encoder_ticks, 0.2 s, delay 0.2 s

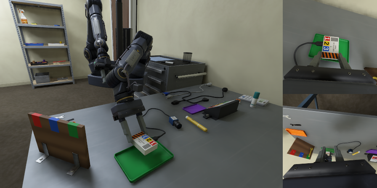R joints -62 41 -30 115 -63 0 50, 462 86 151, 55 36 -75, -71 67 -20, 28. L joints 3 70 4 45 -67 50 -97, 762 310 58, 44 45 -78, 76 -64 6, 54. Torso joints 498. Camera 1152 382 372, -92 -15 -37, -17 99 3
1341,2513,1707,3351,1327,2045,2616,28,2077,2841,2089,2557,1280,2620,944,54,498

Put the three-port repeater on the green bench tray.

1341,2513,1706,3351,1327,2045,2616,28,2099,2860,2111,2515,1289,2604,838,45,498
